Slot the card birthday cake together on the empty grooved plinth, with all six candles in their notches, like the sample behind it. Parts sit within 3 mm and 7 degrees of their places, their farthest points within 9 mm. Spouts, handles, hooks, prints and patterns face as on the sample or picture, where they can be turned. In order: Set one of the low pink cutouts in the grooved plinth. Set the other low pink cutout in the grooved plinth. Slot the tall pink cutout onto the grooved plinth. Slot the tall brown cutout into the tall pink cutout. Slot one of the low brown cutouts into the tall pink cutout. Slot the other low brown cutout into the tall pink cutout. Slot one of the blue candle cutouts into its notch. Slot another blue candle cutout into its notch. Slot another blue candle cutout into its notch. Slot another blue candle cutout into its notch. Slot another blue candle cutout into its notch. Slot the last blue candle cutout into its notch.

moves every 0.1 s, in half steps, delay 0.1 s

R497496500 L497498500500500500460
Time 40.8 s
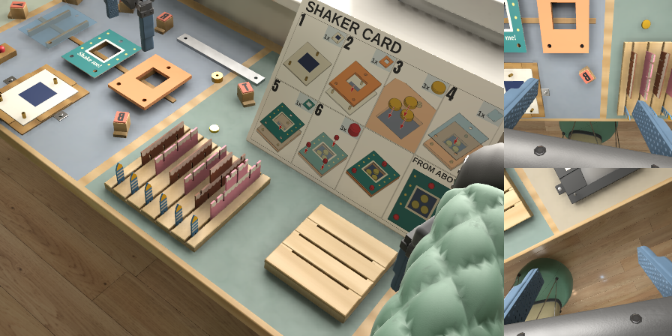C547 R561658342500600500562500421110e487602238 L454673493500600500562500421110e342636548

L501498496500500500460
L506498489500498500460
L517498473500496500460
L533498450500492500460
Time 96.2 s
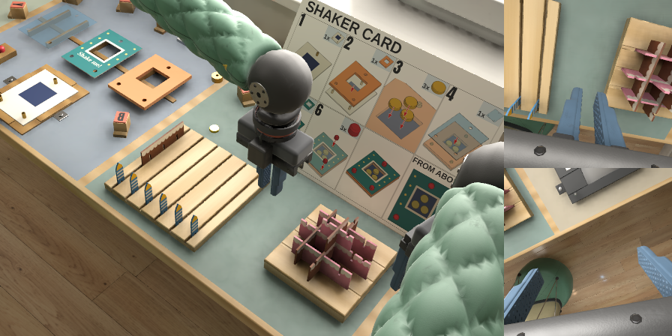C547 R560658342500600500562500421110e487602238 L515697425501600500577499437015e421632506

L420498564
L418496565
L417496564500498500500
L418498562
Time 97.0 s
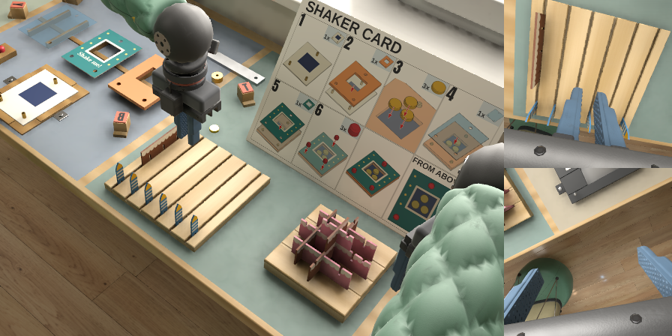C547 R560658342500600500562500421110e487602238 L480699453501600500578499437015e385632533

L435528551
L450524539e454516522
L464516525
L479508514
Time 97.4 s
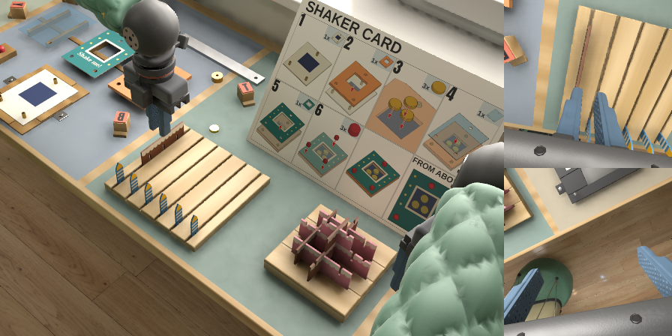C547 R560658342500600500562500421110e487602238 L468705463501600500578499437015e370636541

L488504508
hold
hold
hold
L497504500
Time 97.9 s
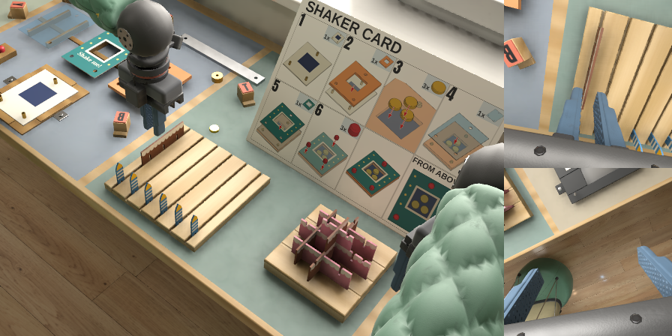C547 R561658342500600500562500421110e487602238 L466707465500600500578500437015e367637542

L497514500500498500500
L497530500
L497540500
L497538500
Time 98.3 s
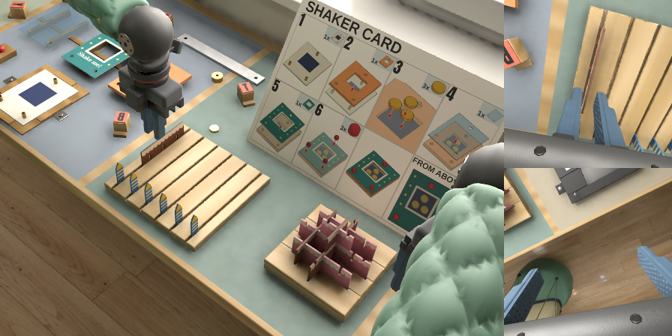C547 R560658342500600500562500421110e487602238 L466710465500600500578500438015e367639542

L500526500500500500500
L498516499
L497506500
L497500500
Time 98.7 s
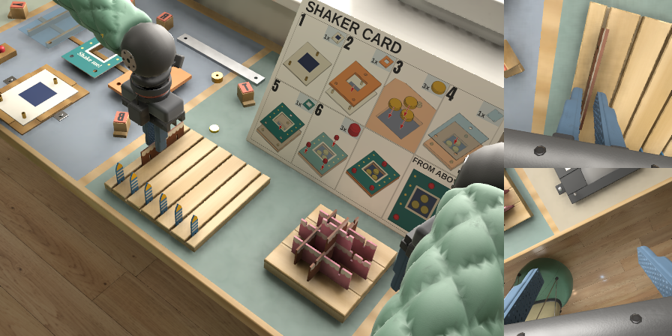C547 R561658342500600500562500421110e487602238 L466717465500600500578500438015e368643543

L497498500500500500485
hold
hold
hold
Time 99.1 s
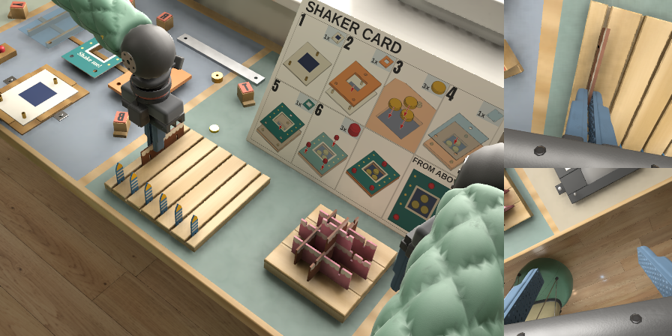C547 R560658342500600500562500421110e487602238 L466718465500600500578500438002e368643543

hold
hold
L497490500
L497480500e505488497
L497458500
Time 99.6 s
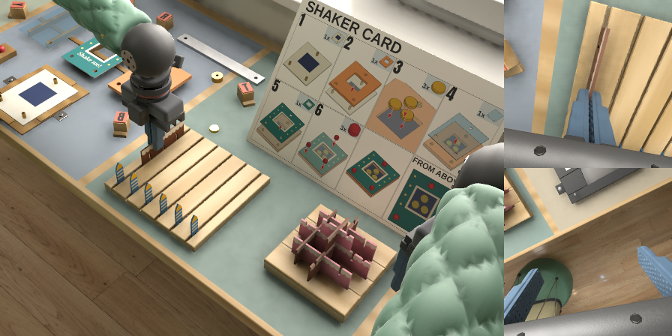C547 R561658342500600500562500421110e487602238 L466717465500600500578500438002e368643543

L498436499
L498420499
L504418495
L522422482e533462478
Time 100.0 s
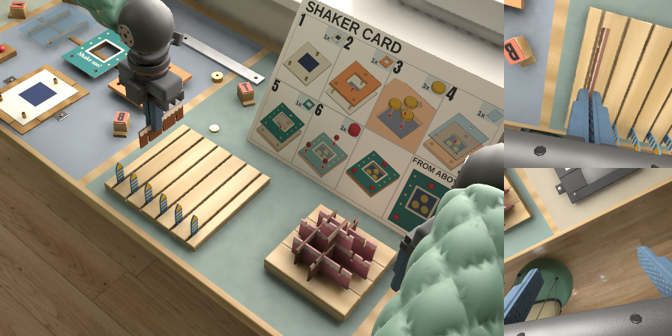C547 R560658342500600500562500421110e487602238 L466703465500600500578500438002e367637542

L542434465e555462470
L563456448e581476461
L576480438e598492453
L582494435e601500449
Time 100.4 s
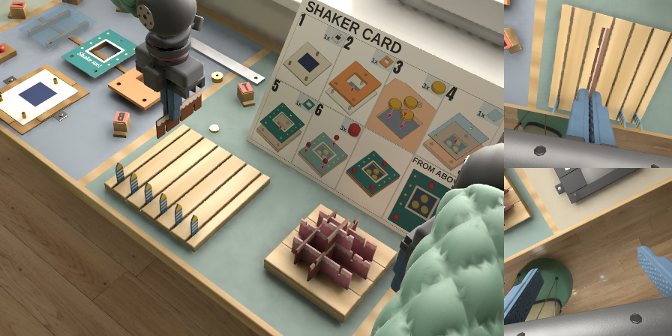C547 R561658342500600500562500421110e487602238 L478691456499600500578501438002e377628536

L580496434e600502444
L577496434e594502442
L580496434500502497500
L581496432
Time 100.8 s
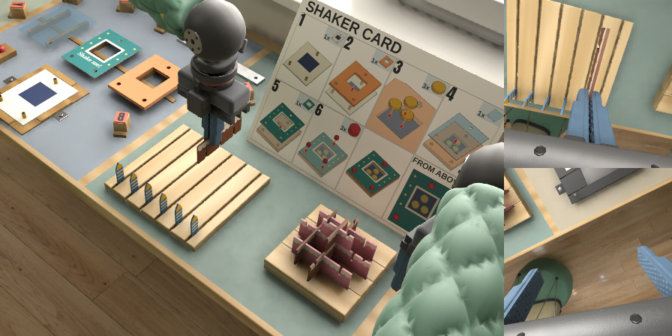C547 R561658342500600500562500421110e487602238 L496691441499600500578501438002e397627524

L580498434
L579498435
L580498436e583508421
L582498435
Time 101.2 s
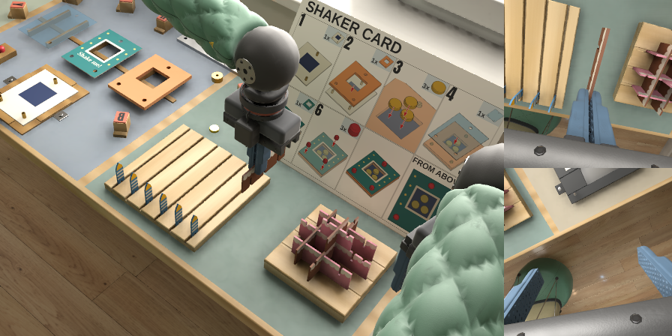C547 R561658342500600500562500421110e487602238 L514691426499600500578500437002e416628510

L580496434
L579498435
L579496435
L575496440
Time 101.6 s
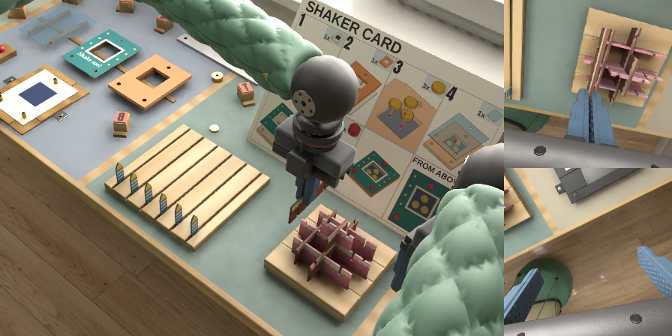C547 R561658342500600500562500421110e487601238 L533691411499600500578500437002e431629492

L568496445
L551496459501502498500
L535496469
L518496484
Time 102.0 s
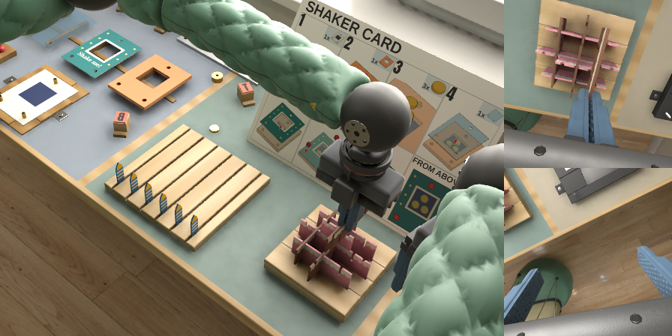C547 R561658342500600500562500421110e487601238 L546691401499600500577501437002e442632475

L507496495
L500496500498500499500
hold
hold
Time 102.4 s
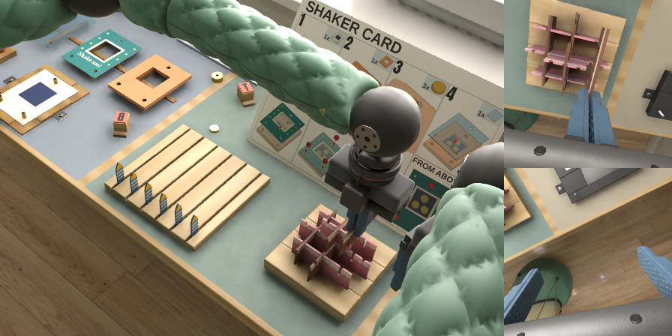C547 R560658342500600500562500421110e487601238 L549691399500600500577500437002e444633471

L497508500
L497520497
L497536497
L497548500e513532487
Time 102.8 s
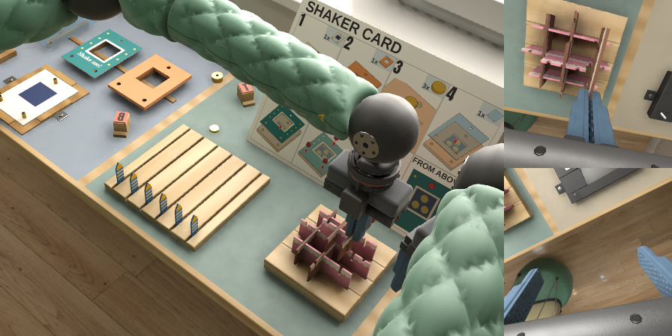C547 R561658342500600500562500421110e487601238 L549694398500600500577500437002e444634471

L497554503e512534489
L497550500
L497538500
L497530500
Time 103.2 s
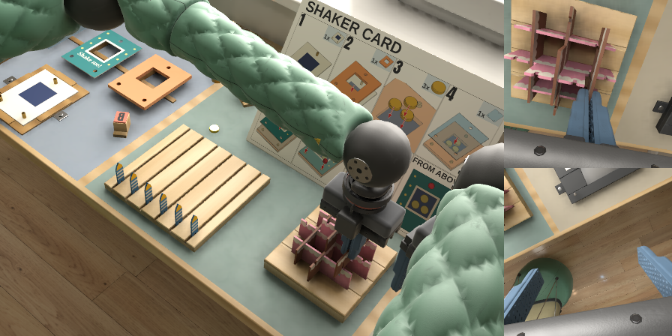C547 R561658342500600500562500421110e487602238 L549706398500600500577500437002e445639471

L497524503
L499524502
L497522500
L497518500
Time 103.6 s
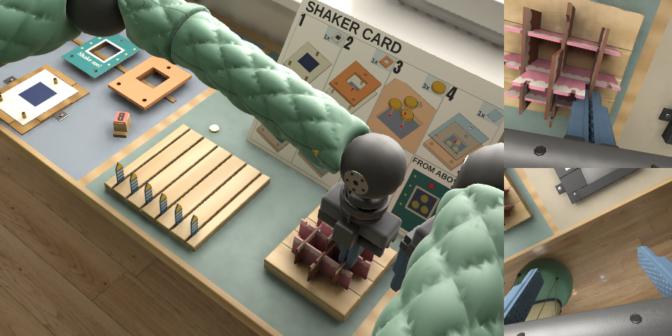C547 R560658342500600500562500421110e487601238 L549711398500600500577500437002e445642472

L497514500
L497510500
L497506500
hold
hold
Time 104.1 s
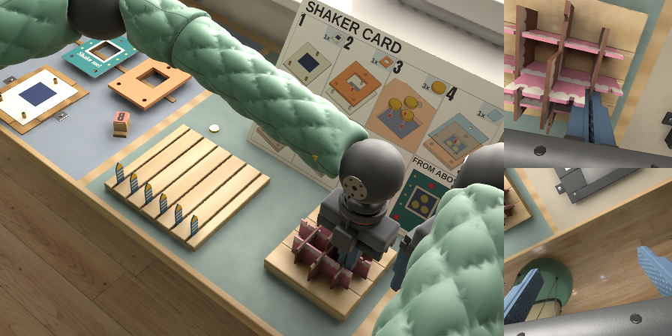C547 R560658342500600500562500421110e487601238 L549714398500600500577500437002e446644472

L497502500500500500513
L497498500
hold
hold
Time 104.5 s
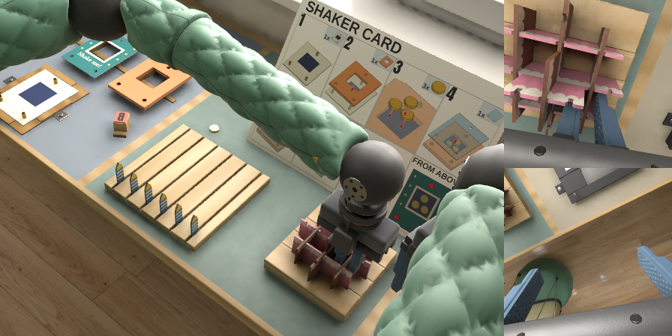C547 R561658342500600500562500421110e487602239 L549714398500600500577500437015e446644472

hold
hold
hold
hold
L497490500
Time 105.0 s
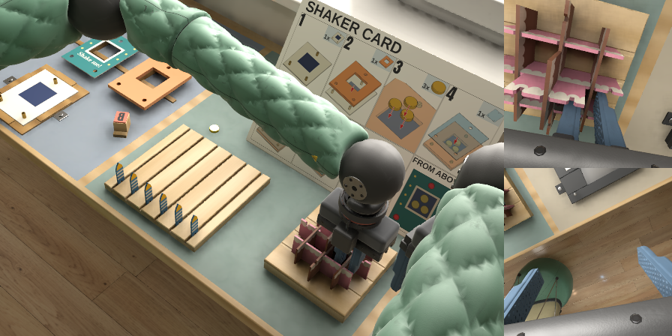C547 R560658342500600500562500421110e487601238 L549714398500600500577500437015e446644472

L497480500
L497460500
L496444499
L494434501
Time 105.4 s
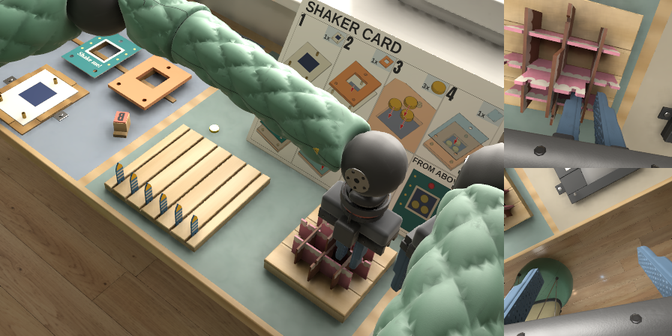C547 R561658342500600500562500421110e487601238 L549708398500600500577500437015e445642472

L490440502
L472458508
L449480515
L426490525
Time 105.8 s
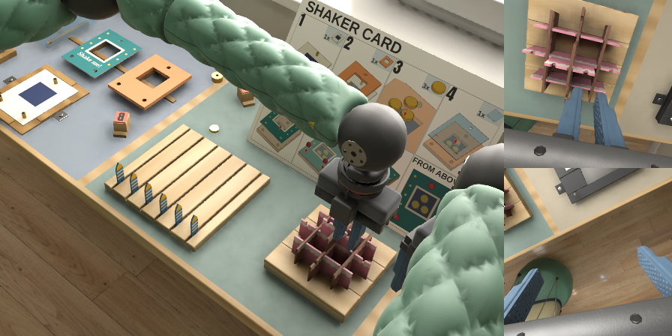C547 R561658342500600500562500421110e487601238 L546698399500600500577500437015e443636474

L409494529500498500500e462488562
L401496533
L401498530
L399500531
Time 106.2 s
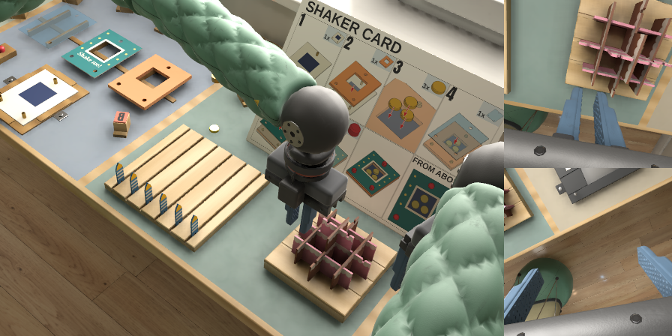C547 R560658342500600500562500421110e487601238 L528697405501600500578499437015e433631489

L402502531
L402512531
L402520531e454506553
L410526527
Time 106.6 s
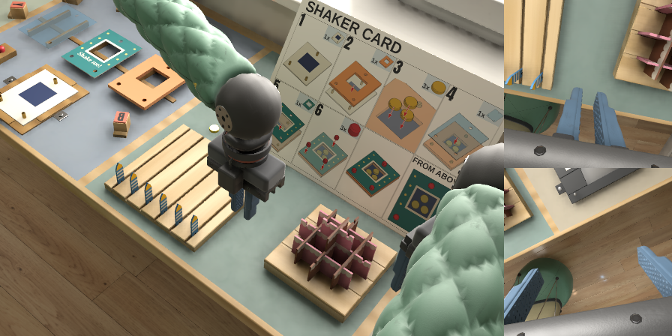C547 R560658342500600500562500421110e487602238 L505700413501600500578499437015e421630505

L419528524
L438526519
L457516514502498501500
L472508508
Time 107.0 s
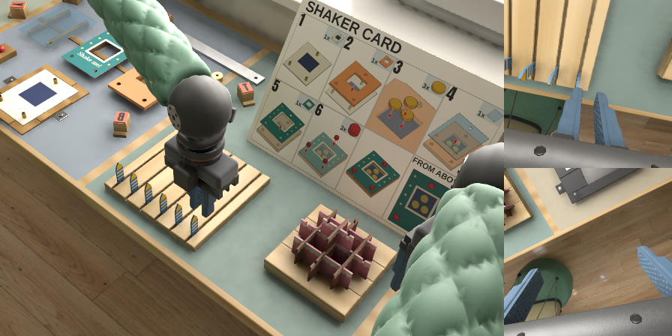C547 R560658342500600500562500421110e487602238 L489705418500600500578500437015e411631515

L487502503
hold
L497498500
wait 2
L497502500
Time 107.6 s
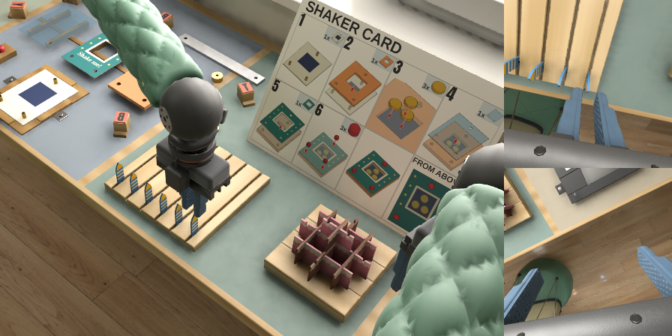C547 R561658342500600500562500421110e487602238 L487706419500600500578500438015e409632516

L497510500
L497522500
L496530499
L496528499
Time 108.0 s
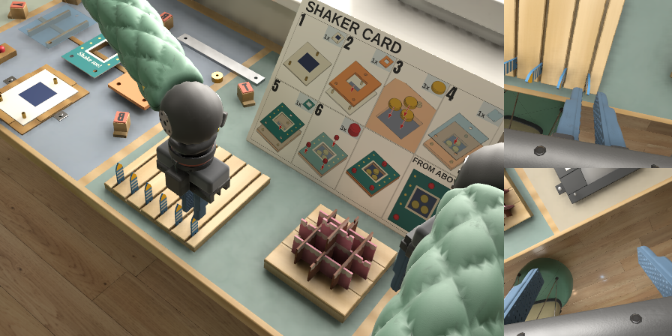C547 R560658342500600500562500421110e487602238 L487709419500600501578500438015e410633517

L497522500
L497512500
Le507506495
L497498500
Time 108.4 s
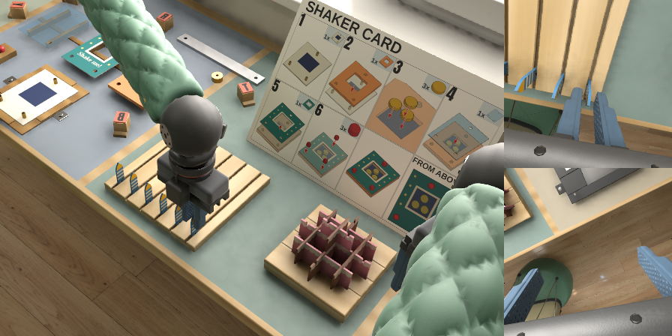C547 R561658342500600500562500421110e487602238 L487715419500600500578500438015e411636517

hold
L497498500500500500485
hold
hold
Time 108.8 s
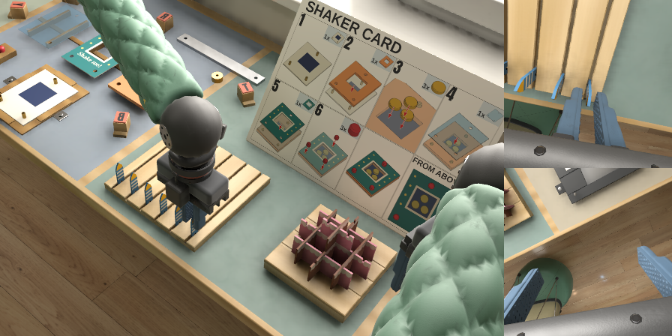C547 R561658342500600500562500421110e487602238 L487715419500600500578500438008e411636517

hold
hold
hold
L497490500
L497478500
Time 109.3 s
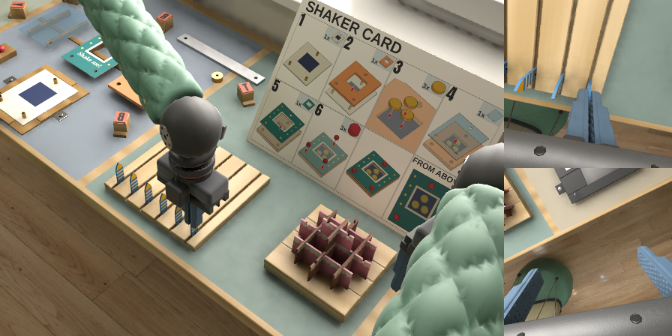C547 R561658342500600500562500421110e487602238 L487715419500600500578500438003e411636517

L497456500
L498436499
L498422499e495464493
L501416498500498500500e496462492
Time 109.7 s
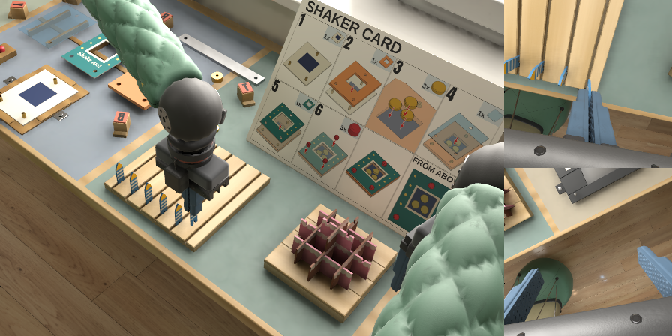C547 R560658342500600500562500421110e487602238 L487705419500600500578500438003e409632516

L509422495500490500500e503466487
L519434492500482500500e512472479
L529458487500472500500e522482474
L537478484498466499500e529486467
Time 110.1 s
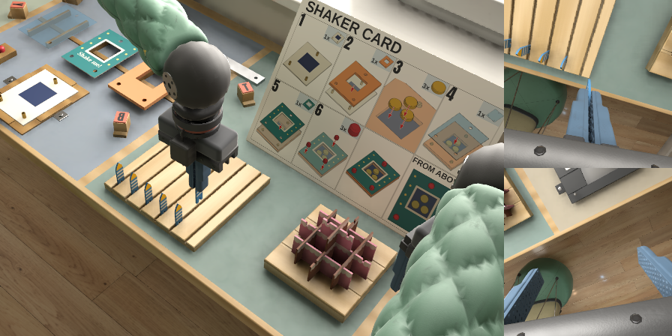C547 R560658342500600500562500421110e487602238 L490689417500600500584500446003e409623514

L538492482498464499500e534496468
L538496482500462500500e535500467
L538496485500462500500
L538496482501464498500
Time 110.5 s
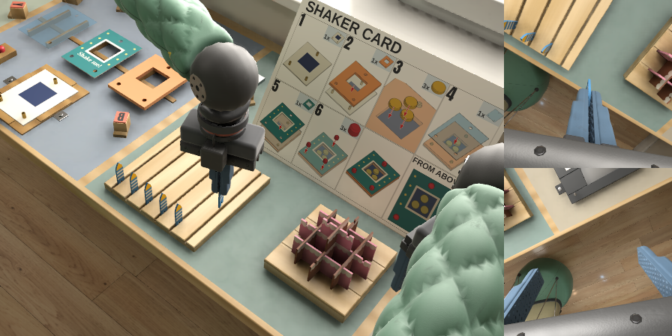C547 R561658342500600500562500421110e487602238 L499688413499600500596501472003e414619508

L538496482501464498500
L536498481501462498500
L538498482498462499500
L537496484498464499500
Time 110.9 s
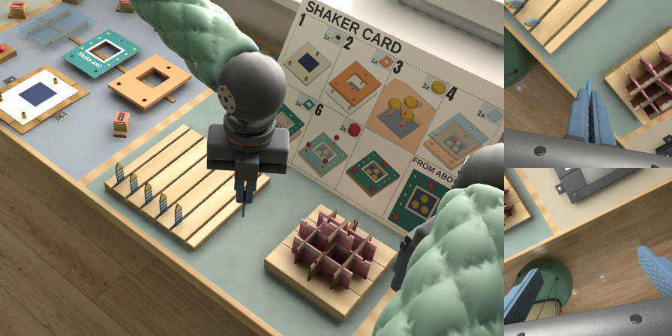C547 R561658342500600500562500421110e487602238 L508688409500600500600500500003e420618500

L538496485501464498500
L538498482501464498500
L538498482500462500500e533500457
L538496482500462500500
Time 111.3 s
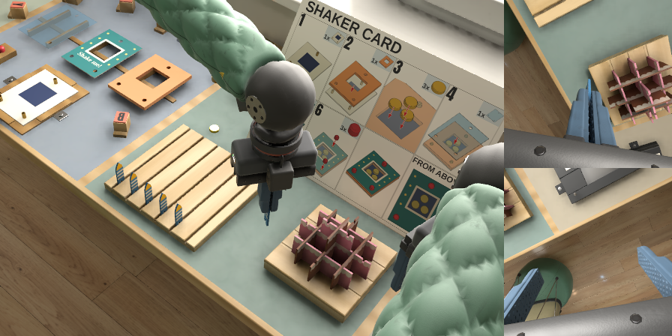C547 R561658342500600500562500421110e487602238 L517688405500600500596500528003e425617493

L538496482501464498500
L537496484500464497500
L537496484500464497500
L537496484500464500500
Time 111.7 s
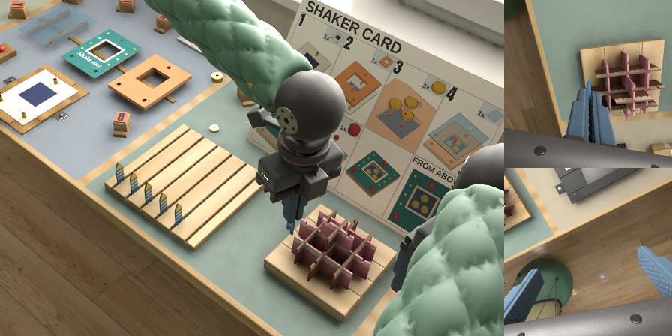C547 R561658342500600500562500421110e487601238 L526688401500600500584500554003e430615485

L535498482500464500500
L531498484501468498500
L524496489501476498500
L516494493500484500500
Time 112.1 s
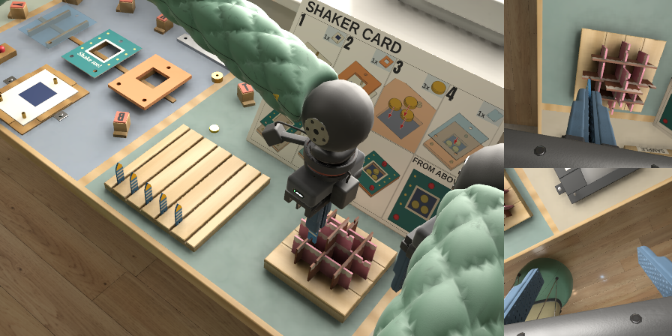C547 R561658342500600500562500421110e487601238 L534688398499600501568500573003e435615477

L507496495500490500500
hold
hold
L497496500
hold
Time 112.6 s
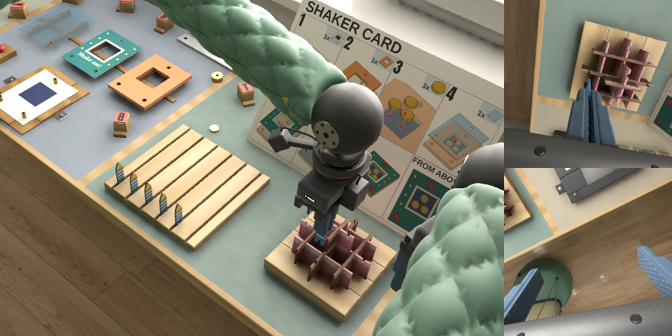C547 R560658342500600500562500421110e487601238 L536688397499600501563500577003e437615474

hold
L497510500
L499524502498500499500
L499540502
L497550503
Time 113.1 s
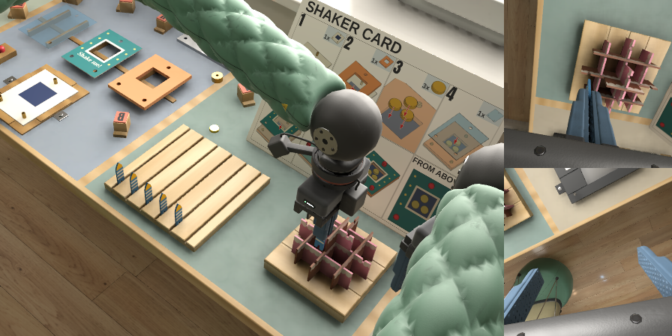C547 R561658342500600500562500421110e487601238 L536692397500600500563500577003e437617474

L496550502e516530490
L497536500e514524489
L497524497
L496518499
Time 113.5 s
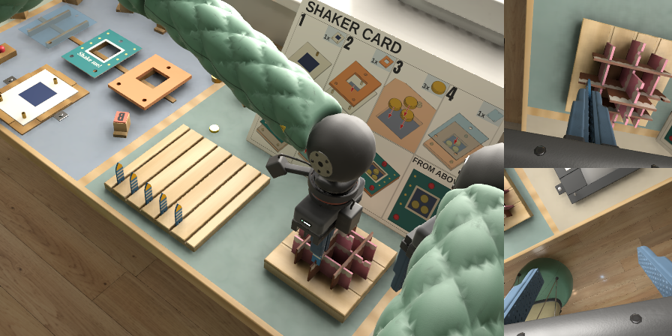C547 R561658342500600500562500421110e487601238 L536702397500600500563500577003e438621475

L497514500
L497512500
L497506500
hold
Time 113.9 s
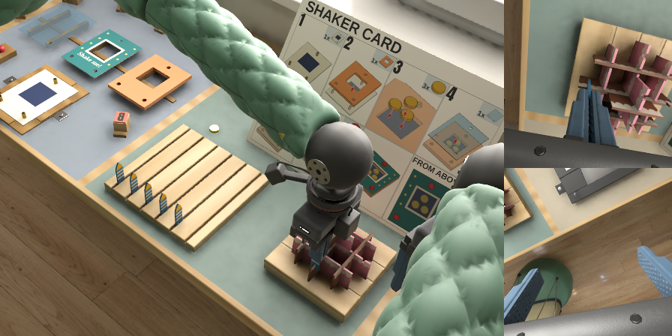C547 R560658342500600500562500421110e487601238 L536705397500600500563500577003e439623475

hold
L497500500500500500513
L497498500
hold
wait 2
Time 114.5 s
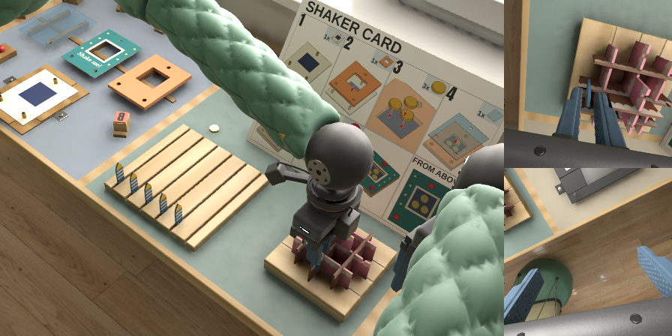C547 R561658342500600500562500421110e487601238 L536705397500600500563500577016e439623475

hold
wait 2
L497490500
L497480500
L497464500
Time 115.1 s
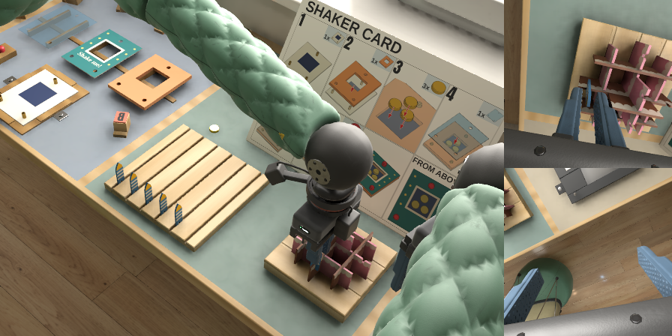C547 R561658342500600500562500421110e487601238 L536705397500600500563500577016e439623475

L494456501
L486462507500508500500
L476476511500516500500
L466486516500526500500
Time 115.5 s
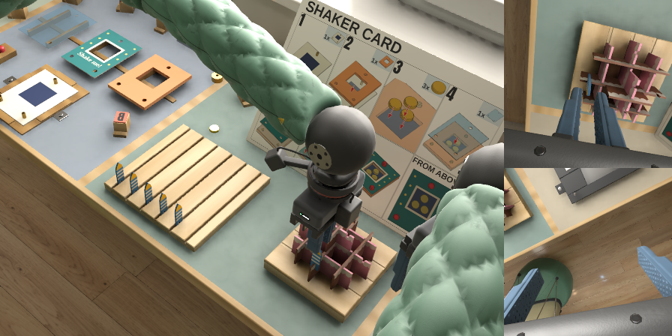C547 R560658342500600500562500421110e487601238 L535697397500600500565500576016e437619476

L457494521500532500500
L450498524500536500500
L450496524500538500500
L451496522500538500500
